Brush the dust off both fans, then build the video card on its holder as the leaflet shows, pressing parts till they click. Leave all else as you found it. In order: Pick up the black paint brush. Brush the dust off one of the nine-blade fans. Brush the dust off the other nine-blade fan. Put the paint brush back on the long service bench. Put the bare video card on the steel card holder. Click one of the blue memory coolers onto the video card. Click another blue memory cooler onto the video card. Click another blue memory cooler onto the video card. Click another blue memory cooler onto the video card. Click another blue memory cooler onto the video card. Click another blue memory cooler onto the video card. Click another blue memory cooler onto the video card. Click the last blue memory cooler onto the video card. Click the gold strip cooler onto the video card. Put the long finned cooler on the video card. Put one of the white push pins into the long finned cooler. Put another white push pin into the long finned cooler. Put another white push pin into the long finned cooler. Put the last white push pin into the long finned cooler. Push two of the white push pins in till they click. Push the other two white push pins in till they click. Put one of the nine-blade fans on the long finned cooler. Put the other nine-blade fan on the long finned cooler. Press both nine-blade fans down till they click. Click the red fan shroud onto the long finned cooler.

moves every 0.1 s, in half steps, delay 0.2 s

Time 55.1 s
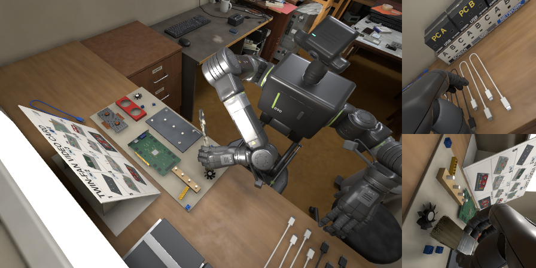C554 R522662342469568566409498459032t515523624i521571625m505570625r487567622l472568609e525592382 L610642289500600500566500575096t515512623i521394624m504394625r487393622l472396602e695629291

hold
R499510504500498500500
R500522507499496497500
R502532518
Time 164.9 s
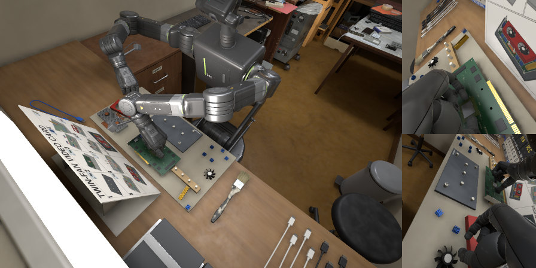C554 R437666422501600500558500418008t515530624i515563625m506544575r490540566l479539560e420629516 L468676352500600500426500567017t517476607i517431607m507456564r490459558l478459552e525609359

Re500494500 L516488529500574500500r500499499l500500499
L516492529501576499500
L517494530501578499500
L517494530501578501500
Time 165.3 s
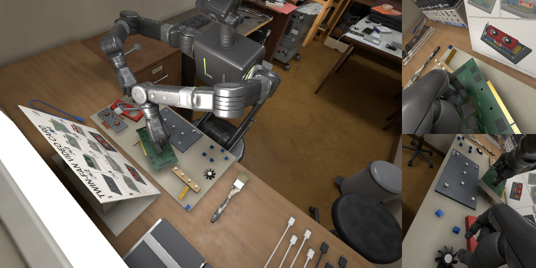C554 R437666422501600500558500418010t515529625i515564625m506544575r490540566l479539560e420628516 L470671355500600500454500589017t517476607i517432608m507455563r490458557l478458551e532600356

L517494530501578501500
L517494530500578500500e555490473
L517494530500578500500e554492476
L516494529501576501500e559496475
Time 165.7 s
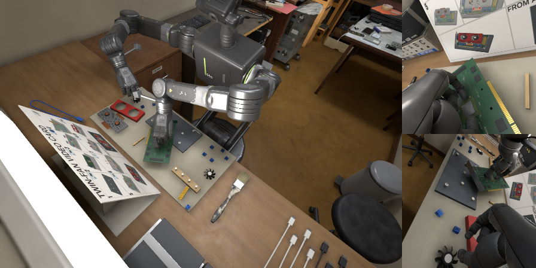C554 R437666422501600500558500418010t515529625i515564625m506544575r490540566l479539560e420628516 L473670362500600500513500599017t517476607i517432608m507455563r490458556l478458551e543597350

L516494529501578501500
L517494530501578501500
L517494530500578500500
L517494530500578500500e557514479
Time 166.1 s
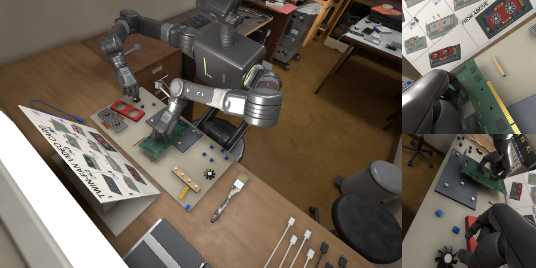C554 R437665422501600500558500418010t515529625i515564625m506544575r490540566l479539560e420628516 L476670368500600500563500577017t517476607i517432608m507455563r490458556l478458551e555596345

L516494529501578501500e553516483
L516494529503578500500e550518483
L516494529503578500500e540518487
L517494530501578501500
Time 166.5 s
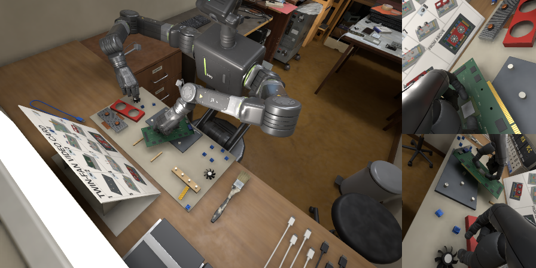C554 R437666422501600500558500418010t515529625i515564625m506544575r490540566l479539560e420628516 L479669374500600499594500533017t517476607i517432608m507455563r490458556l478458551e566599340

L517496530501578501500
L516496529500578500500
L515500527500576500500
L515510524501566499500
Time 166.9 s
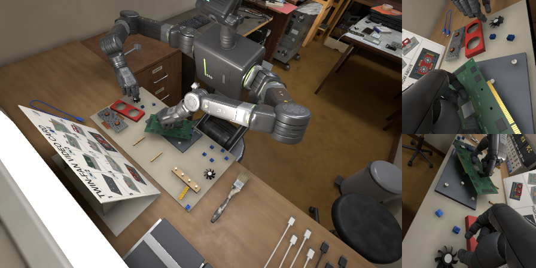C554 R437666422500600500558500418010t515529625i515564625m506544575r490540566l479539560e420628516 L482668380500600500599500486017t517476607i517432608m507455563r490458556l478458551e573603337

L511522517503548500500e486540491
L508524512501528501500e486528497
L505514506500512500500
hold
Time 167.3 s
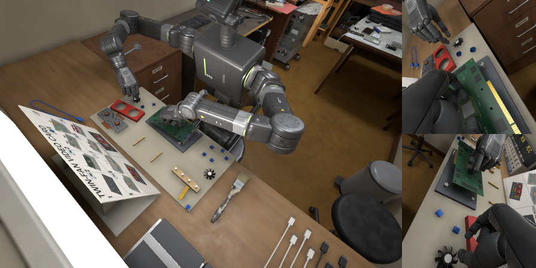C554 R437665422500600500558500418010t515529625i515564625m506544575r490540566l479539560e420628516 L484670385500600500581500442017t517476607i517432608m507455563r490458556l478458551e572612335

hold
L501498499
hold
R504488499 L500502500
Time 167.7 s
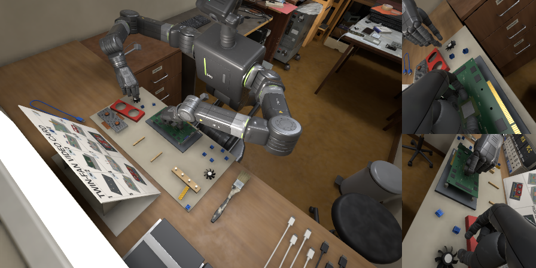C554 R437666422500600500558500418010t515529625i515564625m506544575r490540566l479539560e420628516 L485673386500600500576500435017t517476607i517432608m507455563r490458556l478458551e571614335

R509480495 L500506500499502499500
R522486482 L500508500
R538504470 L503508500
R539520469 L503508500
